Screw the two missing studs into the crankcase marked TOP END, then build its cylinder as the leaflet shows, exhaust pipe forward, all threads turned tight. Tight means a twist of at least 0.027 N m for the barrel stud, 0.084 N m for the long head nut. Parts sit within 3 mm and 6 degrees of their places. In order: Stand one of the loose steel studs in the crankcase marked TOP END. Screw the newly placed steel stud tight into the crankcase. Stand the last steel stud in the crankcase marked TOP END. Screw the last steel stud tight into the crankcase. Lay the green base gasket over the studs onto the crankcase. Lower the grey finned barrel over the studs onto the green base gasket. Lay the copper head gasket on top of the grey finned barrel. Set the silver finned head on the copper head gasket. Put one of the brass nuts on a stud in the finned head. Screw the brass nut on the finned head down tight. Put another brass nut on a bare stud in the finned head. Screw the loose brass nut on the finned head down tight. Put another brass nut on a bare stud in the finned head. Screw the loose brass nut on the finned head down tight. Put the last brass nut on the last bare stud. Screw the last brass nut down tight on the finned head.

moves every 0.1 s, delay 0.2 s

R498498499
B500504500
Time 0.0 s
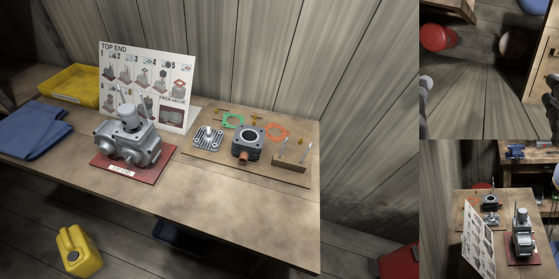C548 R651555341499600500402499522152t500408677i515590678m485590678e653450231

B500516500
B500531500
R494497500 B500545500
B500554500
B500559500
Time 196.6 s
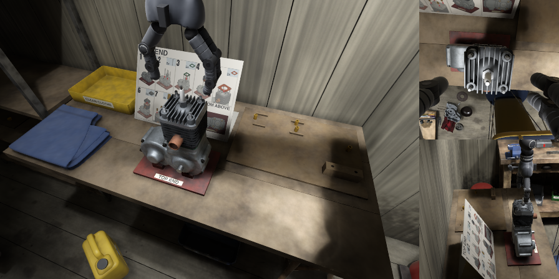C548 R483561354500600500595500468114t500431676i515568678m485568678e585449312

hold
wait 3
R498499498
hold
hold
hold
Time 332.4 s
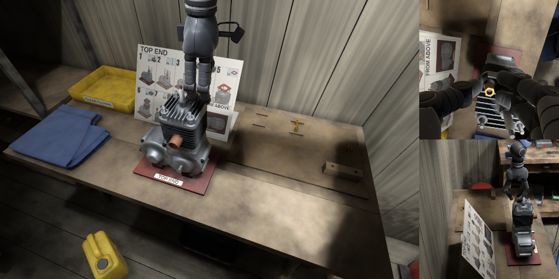C548 R495574359500600500486500401018t500479677i515519678m485520678e590450312

R497499502501450500500
R496499501500450500500t500505500i500495500m500495500e488489491
R496499501500449500500e485488489
R496499501501447500500t500505500i500495500m500495500e485488489
R496498500501447500500t500505500i500495500m500495500e487489489
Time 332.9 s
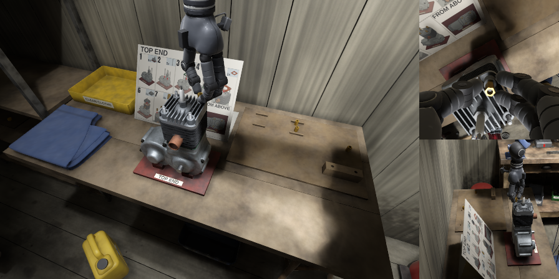C548 R494575360501600499570499428014t500481677i515518678m485518678e584444307

R496498500501449500500t500505500i500495500m500499500e486489490
R496499500500460500500t500505500i500495500e489492492
R497499500500474500500t500499500i500495500m500500499e493496495
R499499499500498500500t500504498i500497499m500495498
R501499499500520500500t500514493i500491495m500486494
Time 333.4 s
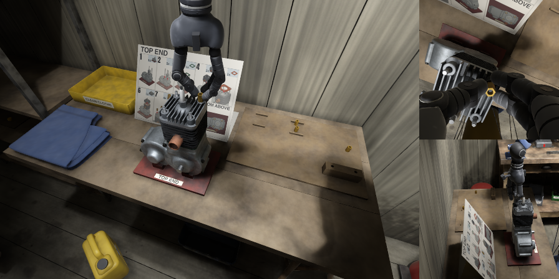C548 R493574361501600500600499504004t500487677i515511678m485516679e577438301

R501500499500534500500t500521490i500487493m500481493e512509511
R501499499500539500500t500523488i500486493m500481492
R501499499500533500500t500524487i500489495m500478491
R501499499500524500500t500526486i500490495m500475489e507506506
R501499499500513500500
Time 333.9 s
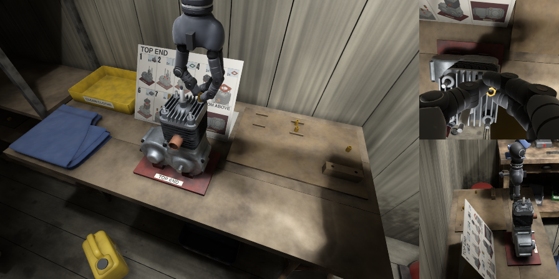C548 R494574361501600500593499462000t500488676i515500673m485516678e580440303

Rt500526486i500491495
hold
hold
R503499499500511499500
R503499499500524499500
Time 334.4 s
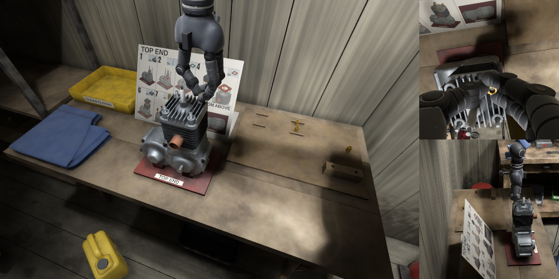C548 R493575360500600500586500448000t500489676i515499673m485513678e582442305

R504499498500534499500
R505499498500539500500e511510508
R504499497500542500500e511510508
R503499496500542500500e510511509
R502500496500542499500e509511510
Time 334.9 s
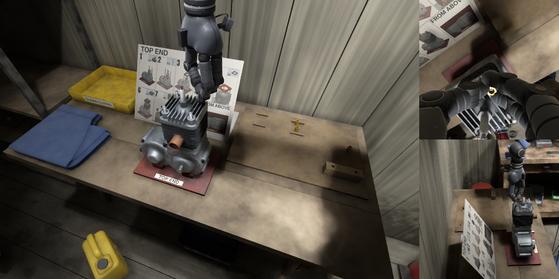C548 R495574360500600500550500413000t500489676i515499673m485514678e586445307

R501500495500542499500e508511510
R502500494499541499500e507511510
R502499493499537499500e507510508
R502499493499528499500e505508507
R501500494500518499500t500521489i500493496m500484493e503506505
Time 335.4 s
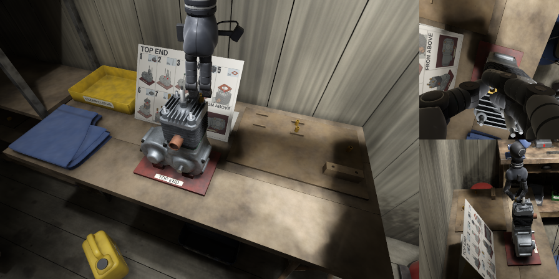C548 R495574359500600500479500402000t500489676i515499673m485512678e590450311

R501500494500509499500t500507497i500498499m500494498e502503503
Rt500499500i500501500m500501500e501502502
Rt500498500i500503500m500502500
R500500497499500500500t500498499i500504500m500503499
Rt500497499i500505500m500503499
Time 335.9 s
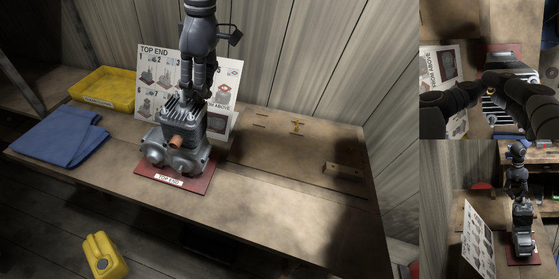C548 R495574358501600500458501409000t500486677i515499673m485514678e591451313

Rt500494500i500513503m500507500
Rt500494500i500514504
Ri500513504m500503500
Rt500499500i500508503
Ri500505501m500499500
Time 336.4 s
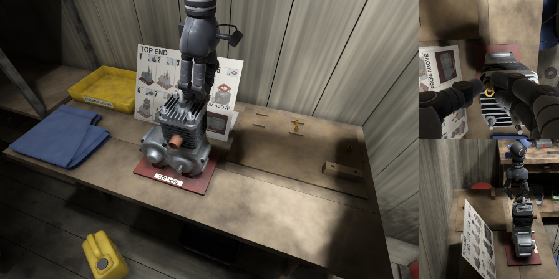C548 R495574358500600499457500409014t500479676i515512676m485521678e591452314

R499499499i500503501
hold
hold
R499499500501483500500
R499499501501466500500e494492494
R498499502500456500500
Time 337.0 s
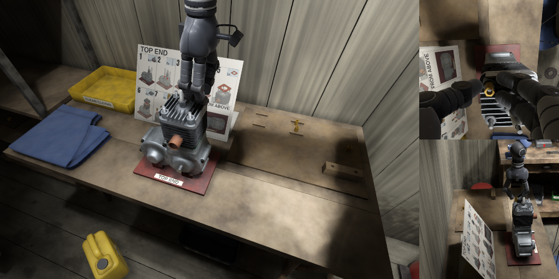C548 R495574358500600499458500409018t500479676i515519678m485520678e591452314

R498499502500452500500e490489491
R498499502500450500500
R498498502501450500500
R497499502501449500500t500504500i500495500m500496500e488489490
R496499501501449500500
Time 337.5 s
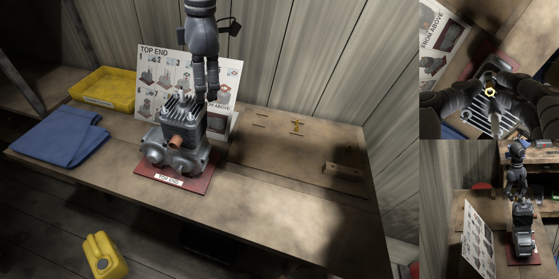C548 R495575360501600499531499405018t500479676i515519678m485520678e587446309

R495499500500448500500t500504500i500495500m500495500e486488489
R495498500500447500500t500504500i500495500m500495500e486488489
R496499500500448500500t500504500i500495500m500501500e486489489
R496499499500459500500t500504500i500495500m500501500e489492492
R497499499500475500500t500504501i500495500e494495496
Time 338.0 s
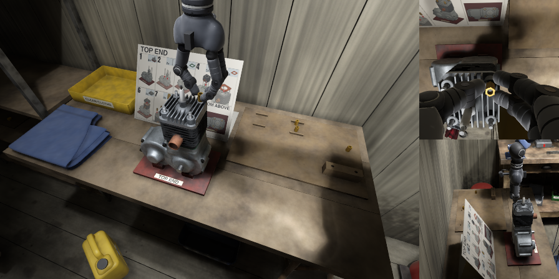C548 R494574361501600500595499468009t500484676i515514678m485516678e579440303

R499499499500498501500t500503499i500498499m500496499
R500499499500519500500t500512494i500491496m500488496
R502499499500534500500t500515491i500489494m500485494e510509509
R501499499500540500500t500516491m500486494
R501499499500533500500t500518491i500492496m500484494
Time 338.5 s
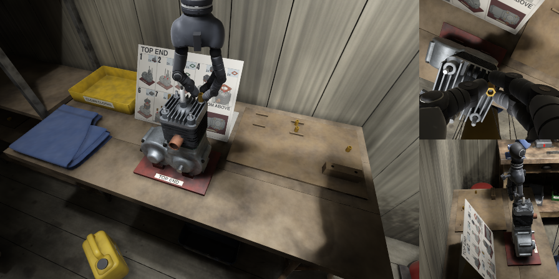C548 R493575361501600499600499496001t500487676i515507677m485515678e578438302

R501499499500524499500t500520489i500492496m500481492
R501499499500513499500t500523488i500490495m500479491
Rt500524487i500490495m500479491
Rt500525487i500490495
hold
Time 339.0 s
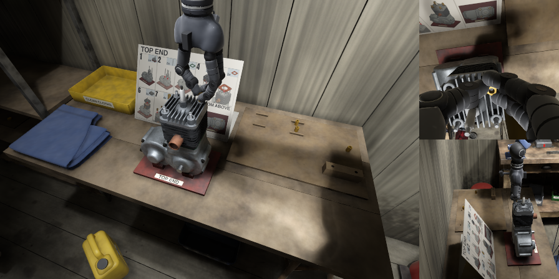C548 R494575360501600500586499449000t500489675i515500673m485514677e582442305

R502499500500501500500i500490495m500480491
R502499500500510500500
R503499499500522500500m500479491e506504504
R504499499500532500500
R504499498500538499500
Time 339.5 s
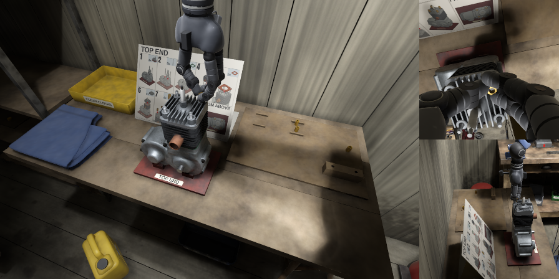C548 R494575360500600499580499441000t500489675i515499673m485513677e583443306

R504499497500541499500
R503499496500542499500m500478490e509510508
R502499496500543499500e508510508
R501500495500543499500m500477489e508511509
R501500495500541500500e508511510
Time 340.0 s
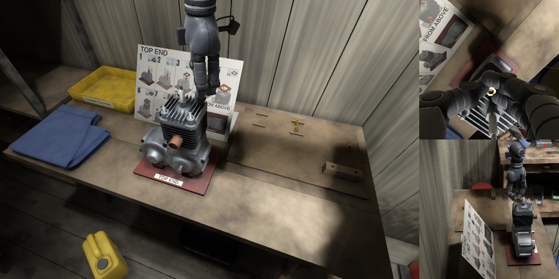C548 R495574360500600500524500403000t500489675i515499673m485515678e588447309

R501500494500537500500e507510508
R501500494499528499500
R501500494499519499500t500521489i500492496m500484493
R501500494499510499500t500508497i500497499m500493498
R500500495500504500500t500499500i500501500m500499500
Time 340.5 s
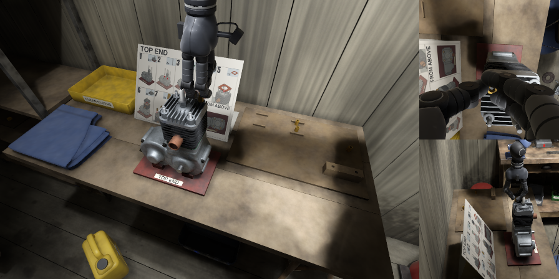C548 R495574359500600500463500407000t500489676i515498673m485513677e591451312

Rt500498500i500502500m500501500
Rt500498500i500504500m500502500
Rt500497499i500505500m500504499
Rt500494500i500514503m500507500
Rt500493500i500515503m500507500
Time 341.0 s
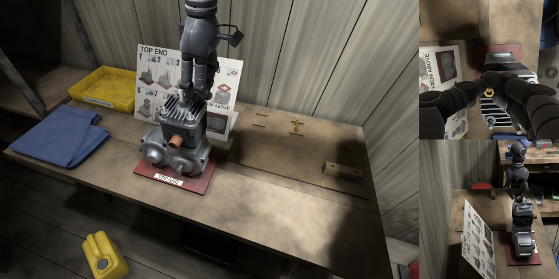C548 R495574358500600500457500410001t500485676i515501674m485515678e592452314

Rt500496501i500513504m500503501
Ri500508502m500499500
Rm500498500
Ri500503501
hold
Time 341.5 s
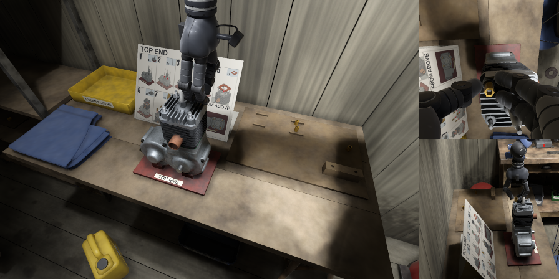C548 R495574358500600500458500409017t500479677i515517678m485520678e592452314

hold
R499499500500483500500
R499499501500466500500e493492494
R498499502500456500500
R498499502501452500500
R498499502501450500500e489489491
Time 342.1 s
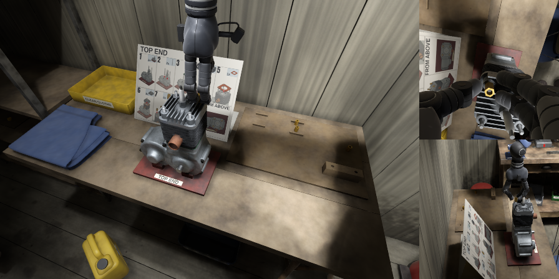C548 R495574359500600500488500401018t500479677i515519678m485520678e590450312

R498498502500450500500
R496498502500449500500t500505500i500494500m500495500
R496499501501449500500e487489490
R496499500501447500500t500505500e485487488
R496498500501448500500t500505500i500494500m500501500e485488488
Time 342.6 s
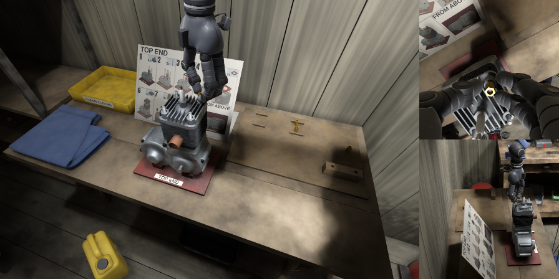C548 R494574360501600499570499429014t500481677i515517679m485518678e585444307

R495499500500449500500t500505500i500494500m500501500e486489490
R495499500500460500500t500505500i500494500e489492492
R497499499500475500500t500504498i500497498m500497499e494496495
R499499499500498500500t500513494i500491495m500488496
R501499499500519500500t500522488i500484491m500480492
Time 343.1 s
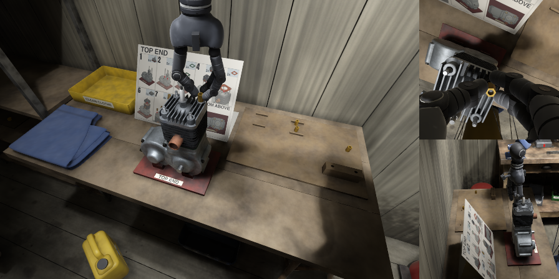C548 R493574361501600500600499504003t500487677i515509679m485517678e577438301

R502499499500534500500t500526485i500482491m500478490e512509510
R502499499500539500500m500477490
R502499499500534500500
R502499499500524500500t500525486
R502499499500513500500e503502503
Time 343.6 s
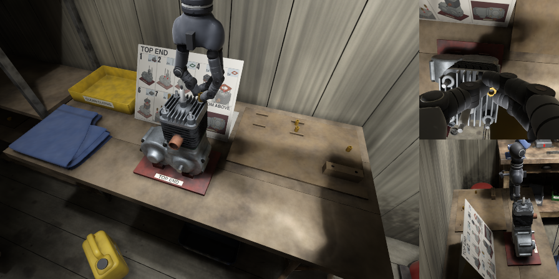C548 R493574361500600500593499463000t500489676i515499673m485516678e580440303

hold
hold
hold
R504499499500518499500
R504499499500536499500
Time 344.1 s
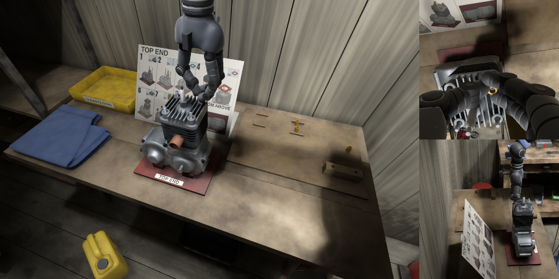C548 R493575360500600500586500449000t500490676i515499673m485514677e582442305

R505499498500547499500e513512510
R505499497500550499500e513512509
R504499495500551499500e512513511
R503500495500551500500e512513512
R502500495500546500500e510512510
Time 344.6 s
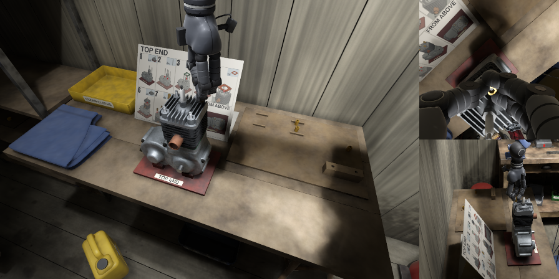C548 R494574360500600500535500406000t500489676i515499673m485514678e587446308

R503500494499534499500
R503499494499521499500t500524486i500491495m500483492
R502500494499510499500t500514493i500501500m500491496
Rt500498499i500514504m500502500
Rt500491501i500520505m500508501
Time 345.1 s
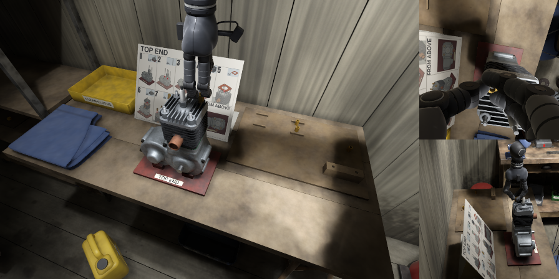C548 R495574359500600500475500403000t500489676i515499673m485511677e591450312

Rt500490501i500518504m500509501
Rt500492501m500508501
Rt500496500m500503500
Rt500500499
Rt500501500m500499500
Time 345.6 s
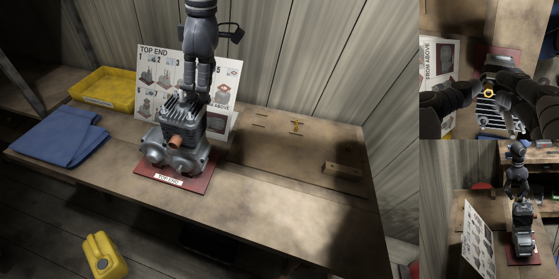C548 R495574358501600500474500403019t500478677i515518678m485521678e591451313

Rt500501500
hold
hold
hold
R498486499t500501500i500499500
R500474500500501500500t500504499i500497499m500497499
